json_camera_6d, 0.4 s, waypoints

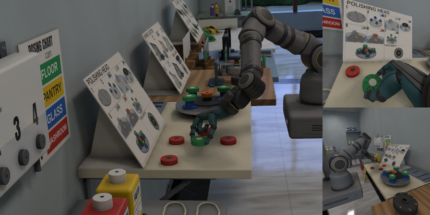R 113 92 1586, -34 92 -17, -72 -14 68, 28, tips 13 10 105, 11 65 105, 5 36 55. Base. Camera 581, -6 -96 -27
{"arm": {"position": [0.113, 0.092, 1.586], "rotation": [-0.603, -0.354, -0.714, -0.721, -0.140, 0.678], "gripper": 0.028, "thumb": [0.013, 0.010, 0.105], "index": [0.011, 0.065, 0.105], "middle": [0.005, 0.036, 0.055]}, "base": [0.000, 0.000, 0.000]}

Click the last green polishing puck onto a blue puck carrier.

{"arm": {"position": [0.140, 0.041, 1.671], "rotation": [-0.752, -0.393, -0.530, -0.490, -0.206, 0.847], "gripper": 0.013, "thumb": [0.016, 0.048, 0.093], "index": [0.018, 0.029, 0.092], "middle": [0.005, 0.037, 0.053]}, "base": [0.000, 0.000, -0.001]}
